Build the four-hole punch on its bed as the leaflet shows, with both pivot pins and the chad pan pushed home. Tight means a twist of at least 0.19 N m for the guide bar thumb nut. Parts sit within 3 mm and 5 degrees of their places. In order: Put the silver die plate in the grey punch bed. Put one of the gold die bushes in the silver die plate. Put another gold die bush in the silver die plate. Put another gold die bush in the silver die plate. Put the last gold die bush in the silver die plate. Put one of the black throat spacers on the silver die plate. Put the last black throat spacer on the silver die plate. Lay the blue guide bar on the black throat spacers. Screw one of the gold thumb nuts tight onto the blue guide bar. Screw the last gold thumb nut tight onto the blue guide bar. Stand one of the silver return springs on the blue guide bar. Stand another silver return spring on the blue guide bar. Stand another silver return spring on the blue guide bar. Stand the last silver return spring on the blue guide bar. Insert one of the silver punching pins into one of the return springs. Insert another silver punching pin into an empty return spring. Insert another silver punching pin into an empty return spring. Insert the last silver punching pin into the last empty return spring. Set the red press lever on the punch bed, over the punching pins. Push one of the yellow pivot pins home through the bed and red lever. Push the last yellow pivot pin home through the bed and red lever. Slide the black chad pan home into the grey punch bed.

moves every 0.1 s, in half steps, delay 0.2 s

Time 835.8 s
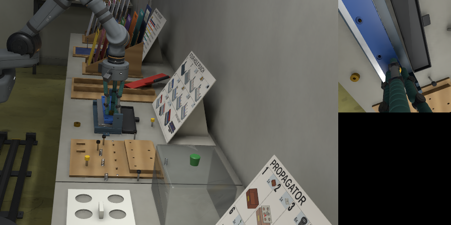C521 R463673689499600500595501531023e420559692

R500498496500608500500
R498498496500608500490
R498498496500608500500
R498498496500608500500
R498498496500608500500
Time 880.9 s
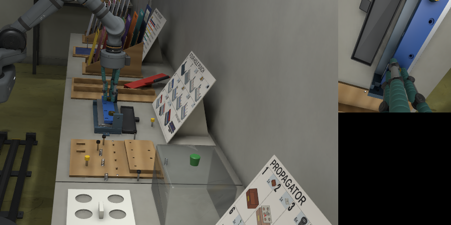C521 R457674728499600500458499409022e410565717

R500500500500608500500
R500500500500608500500
R500500500500606500500
R500500500500606500500
R500500500500608500500
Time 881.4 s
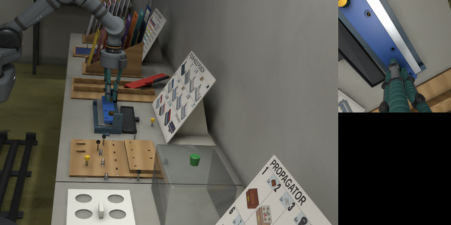C521 R457674728499600500401499487022e408567718

R500498500500608500500
R500498500500606500500
R502498500500606500500
R502498500500608500500
R502498500500600500500e494510502
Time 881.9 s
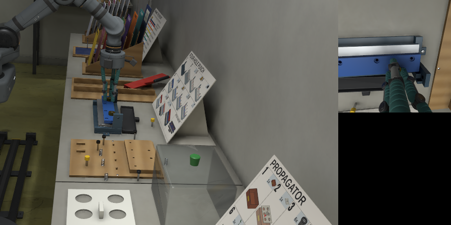C521 R457674728499600500429500571022e407568718

R502498500500562500500
hold
hold
R502498498500500500500
R502498498500494500510
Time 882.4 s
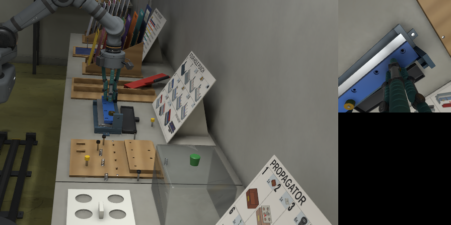C521 R457674728499600499480500598022e406570718

R502498498500458500500
R502498498500420500500
R498502500500404500500
R498502502500400500500
R500500502500402500500
R500500500500402502500
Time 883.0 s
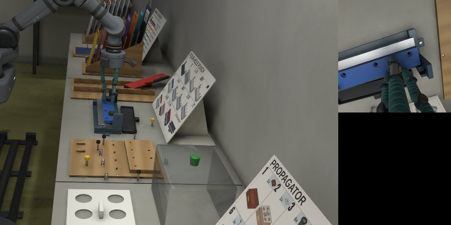C521 R457674728500600499429500570033e407568718

R500500500500402500500
R500500500500402500500e500498500
R498500500500402500500
R498500500500402500500
R502500500500402500500
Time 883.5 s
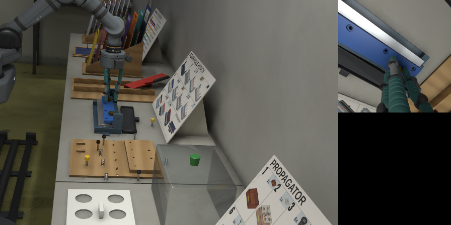C521 R457674728499600499401499485033e408567718

R502500500500402500500
R500500500500402502500
R500500500500416502483
R500500500500486500500
R500500500500558500500
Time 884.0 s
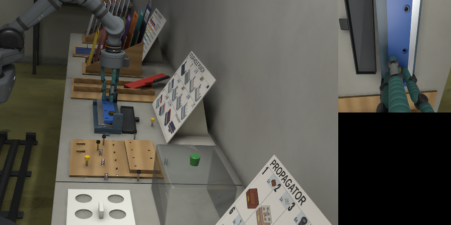C521 R457674728499600499453499412033e410565717

R498500500500592500500
R500500500500600500500
R500500500500598500500
R500500500500598498500
R500500500500598498490e492510503
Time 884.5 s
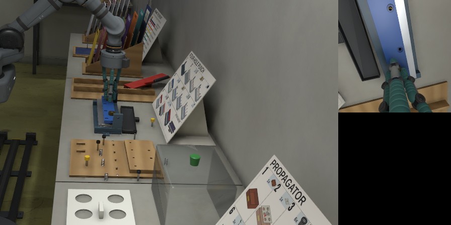C521 R457674728499600499416499446023e409566718

R500500500500594500500
R500500500500488500500
hold
hold
hold
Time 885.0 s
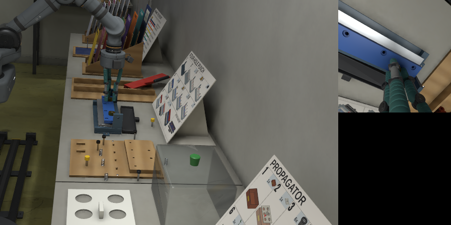C521 R457674728499600499400499502023e408567718

hold
R500500500500504500500
R500500500500508500500
hold
hold
hold
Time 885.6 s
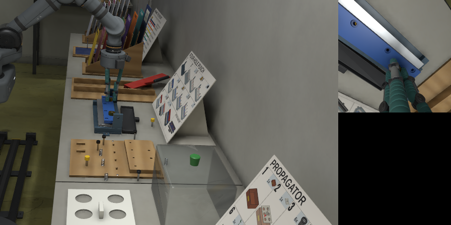C521 R457674728499600499400499494022e408567718

hold
hold
R500502500
hold
hold
R500502500500502500510
R500502500500502500509
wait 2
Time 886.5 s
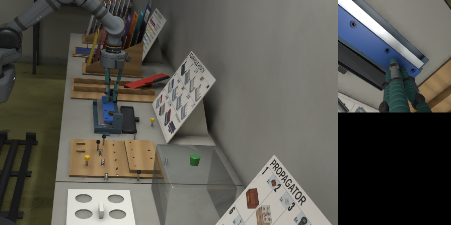C521 R457674728499600499400499495024e409567718

hold
hold
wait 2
R500500500500482500500
R500500500500448500500
R500500500500426500500
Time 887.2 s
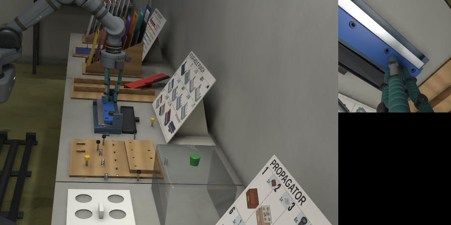C521 R457674728499600499400499494032e409567718

R500500500500418500500
R500500500500418500500
R498500500500418502500
R500500500500418502500
R500500500500418500500
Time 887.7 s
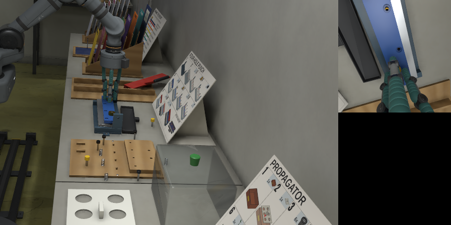C521 R457674728500600499428499431032e410565717

R500500500500436500500
R500500500500470500500
hold
R500500500502500500500
hold
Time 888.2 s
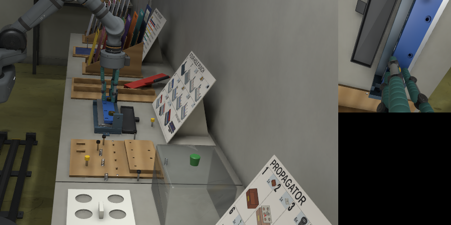C521 R457674728500600499473499404032e410564717

hold
hold
R500474500
R500446496
R502428474500496500500
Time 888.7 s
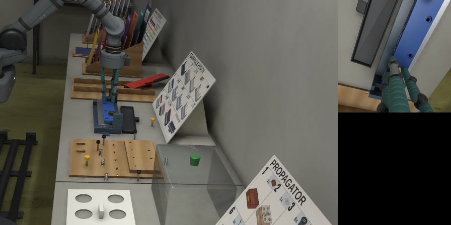C521 R457674728499600499473499404032e410563716

R506432448500490502492
R508460422500486502500
R510490402498482502500
R508506396498480502500
R510510394500480502500
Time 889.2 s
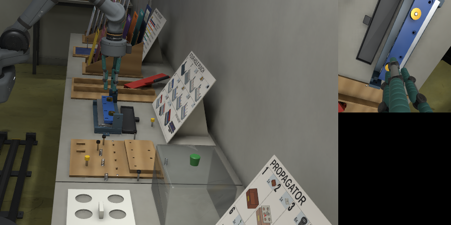C521 R458659715500600500481500402024e407556707

R510512394500480500500
R508510394500480500500e516504449
R508510396500480500500
R510510396498482500500
R510510394498482500500
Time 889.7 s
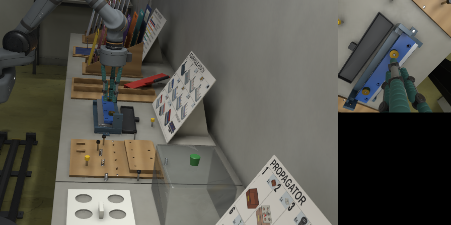C521 R461661686499600500500500400024e411556692

R510510396498480500500
R510510396498480500500
R510510396498480500500
R510510394500480500500
R510510396500482500500
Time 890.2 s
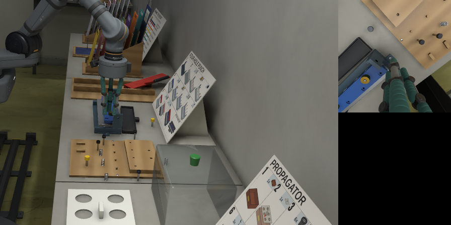C521 R464664658499600500519500402024e418559675

R510510396500482500500
R510510396498480500500
R510510396498480500500
R510510396500480498500
R510510394500480498500
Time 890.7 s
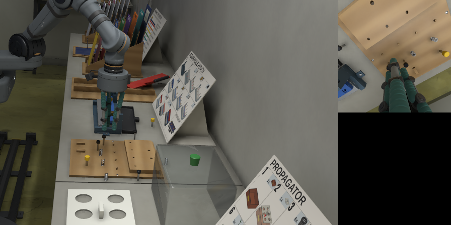C521 R466667629498600500537501407024e425564655

R510510396498482498500
R510510396498482500500e513538431
R510510396500480500500
R510512396500480498500
R510516400498482498500
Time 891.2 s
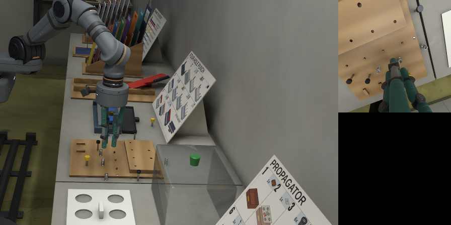C521 R469670601498600500553501416024e429574634

R505528430498488498500
R505536464498494498500
R505524486498496498500
hold
hold
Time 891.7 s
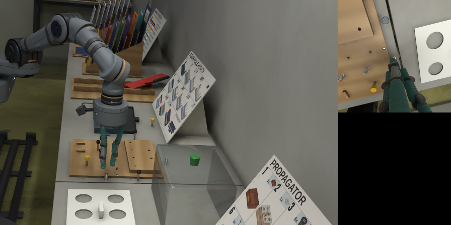C521 R471677582498600500563501423024e432583620

hold
R500520500
R502538500500502500500
R502540500
R502528502
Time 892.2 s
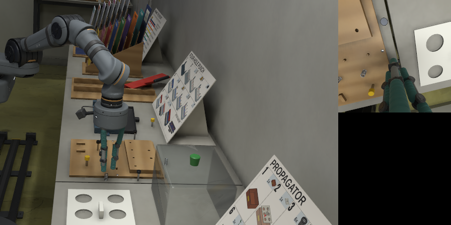C521 R471678582499600500564501423024e432583620

R500514502
hold
hold
R500500500500500498483
hold
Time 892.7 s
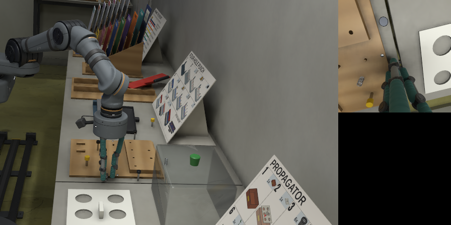C521 R471685582499600500563501422024e433587620

R498500500500500500500
hold
hold
hold
hold
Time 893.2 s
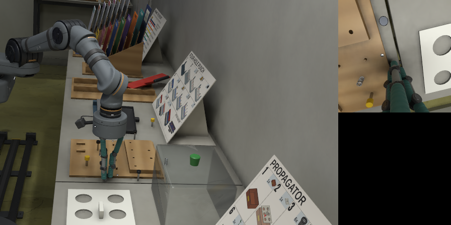C521 R471685582500600500563500422011e432586620

hold
hold
hold
R500472506
R498448520
R494444554
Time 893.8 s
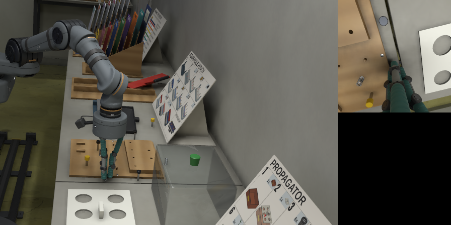C521 R471683582500600500563500422010e432585620

R489460585
R490472604
R488480607
R488484607
R487486609e485470583
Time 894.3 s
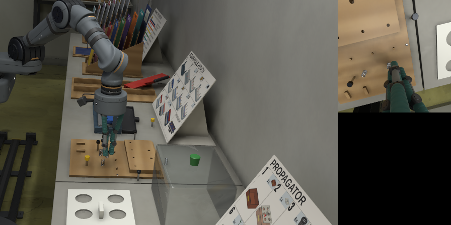C521 R469672601501600499563499422010e429573634

R487486609
R487484611
R488484607
R488484607
R488484607
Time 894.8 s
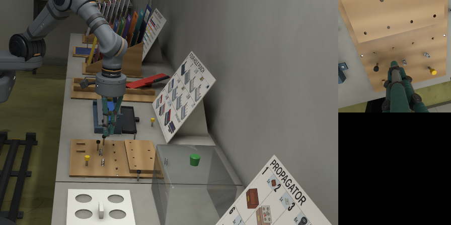C521 R465668634500600499563499422010e422562661

R488484607
R488484607
R486486607
R486494605
R488506595
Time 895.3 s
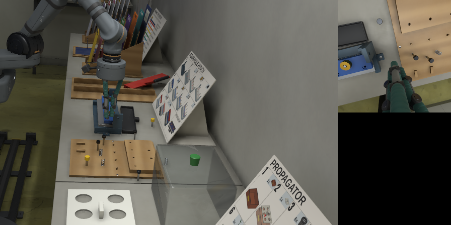C521 R462664660500600499563499422010e416557676

R495526564
R498540530
R499530508
hold
hold
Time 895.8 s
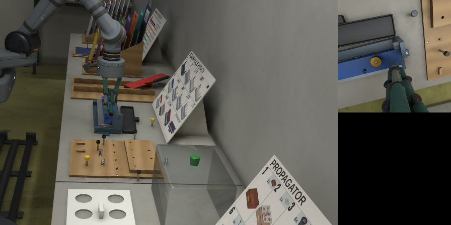C521 R460669678499600499563500422010e415557688

hold
R502510500
R502516498500498502500
R500514498
R500510500
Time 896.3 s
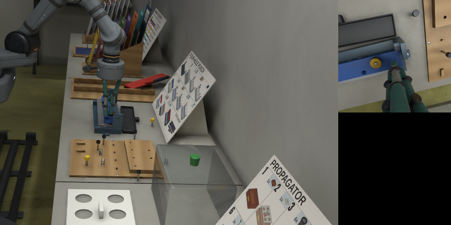C521 R460671678499600499564500423010e416558687

hold
hold
R498502502502500500500
R496502502
hold
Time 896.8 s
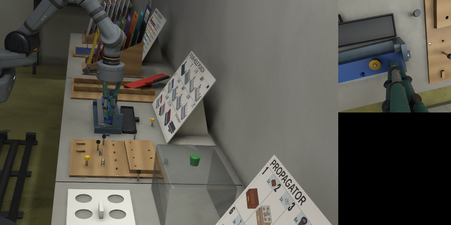C521 R460672678499600500564500423010e417558687

R498500502
hold
R500500500
hold
R500502498
hold
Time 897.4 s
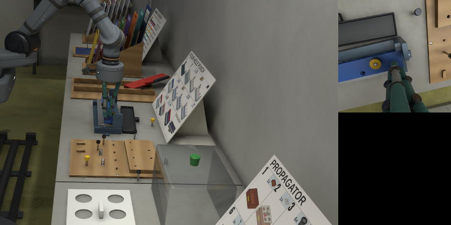C521 R459672678499600500564501423010e417558687

hold
R500500500
hold
R500500500500500500510
R500500500500500500508
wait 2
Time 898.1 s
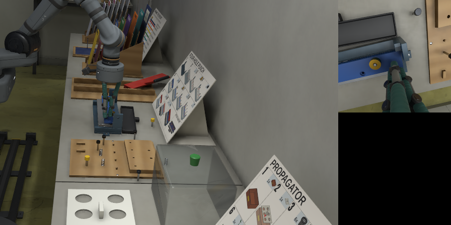C521 R459672678499600500564501423014e417558687

hold
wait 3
R500476498
R501452490500500500505
R503446464
R505458436
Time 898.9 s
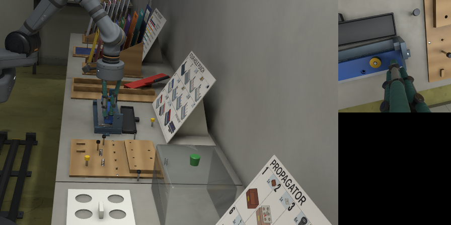C521 R460667677499600500564500423019e414556687

R509482414
R509506406e518514449
R510516404
R508516404498500500500
R508516402
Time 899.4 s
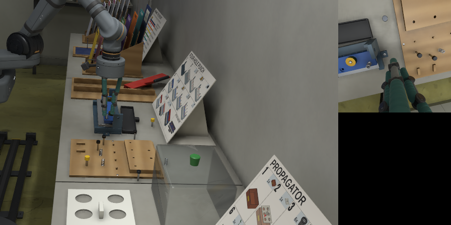C521 R462663655499600501564501423023e416557674

R508518402
R510518404
R510516402
R508516404
R508516404
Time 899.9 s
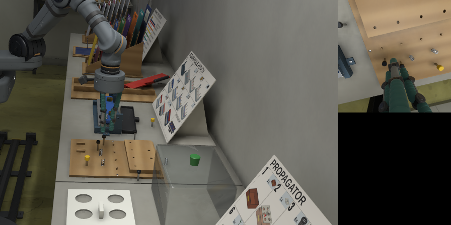C521 R464668631499600500564501423023e422561660

R509516406
R507516410
R505520430
R504522454
R504514480
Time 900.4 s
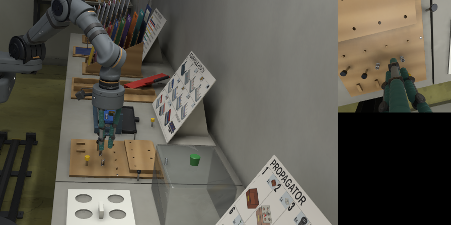C521 R466673604499600501564501423023e427570638

hold
R500498500
hold
R500504500
R502520500
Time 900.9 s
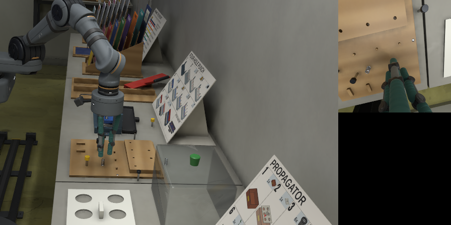C521 R466675602499600500564501423023e428572636

R500534500500502500500
R500536500
R500528500
R500516500
hold
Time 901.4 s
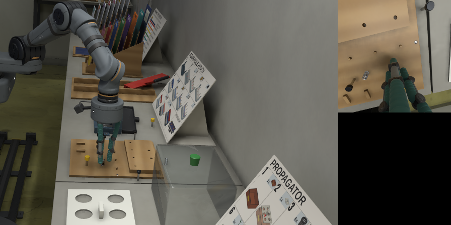C521 R466682602499600500563501423023e430575635

hold
R500498498498500500484
hold
R500500500
hold
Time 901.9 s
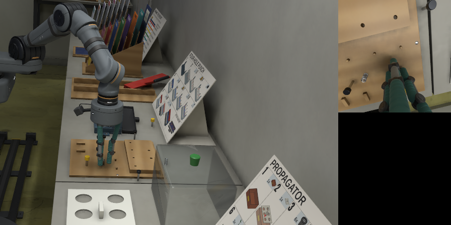C521 R466683602499600499563500422021e430576635

hold
hold
hold
R500500500500500500490
hold
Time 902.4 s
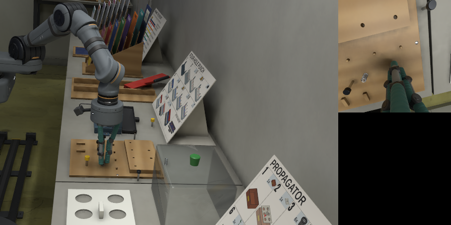C521 R466683602499600499563500423010e430575635

hold
hold
hold
R500474506
R498448520
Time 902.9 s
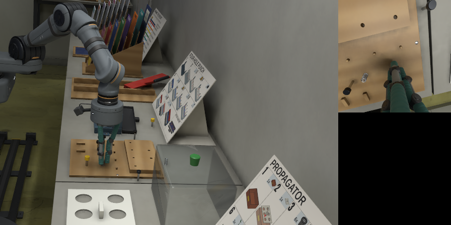C521 R466683602499600499563500423010e430575635

R494446554
R491460586e483464569
R490474604e484470579
R490484608502500502500
R488488607
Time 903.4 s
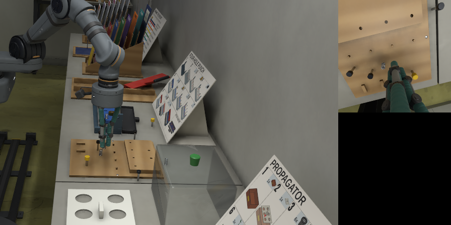C521 R465671618500600499563499423010e424566650

R488488607
R490486608
R490486608
R490486608
R490486608
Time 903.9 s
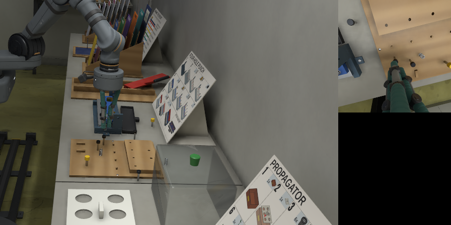C521 R462668644500600499563499422010e420560666

R490486608
R490488608
R490488608
R490488608
R488496603
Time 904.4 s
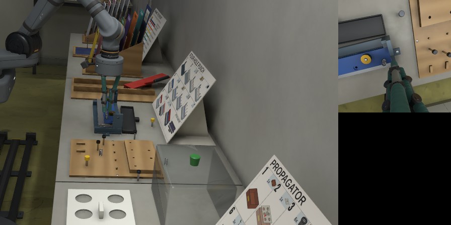C521 R459664677500600499563499422010e411555688

R491506594
R495526562502498500500
R498540528e513518519
R499530508
hold
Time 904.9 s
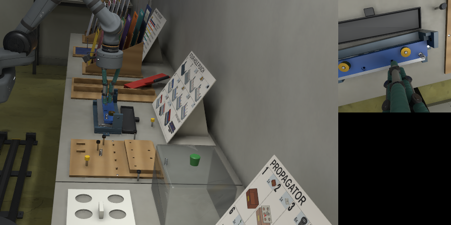C521 R456668697499600499564500423010e411557699

R500500500
hold
hold
hold
R500510500
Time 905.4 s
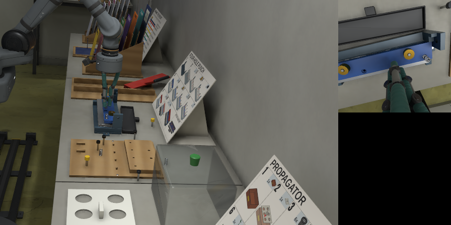C521 R456669697499600500564500423010e411557699

R500518500
R500516500
R500510500
hold
hold
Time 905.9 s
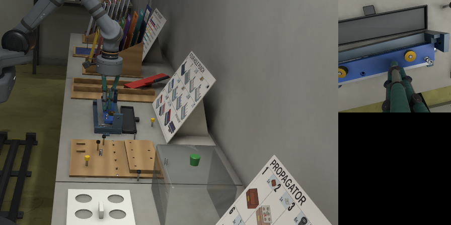C521 R456672697499600500564500423010e412558699

hold
R500500500500500500510
R500500500500500500508
hold
hold
hold
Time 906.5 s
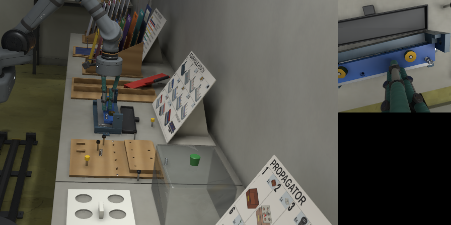C521 R456672697499600500564500423018e413558699

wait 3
R500474496
R501450488500500500505
R503446462
R503456432
R507480410
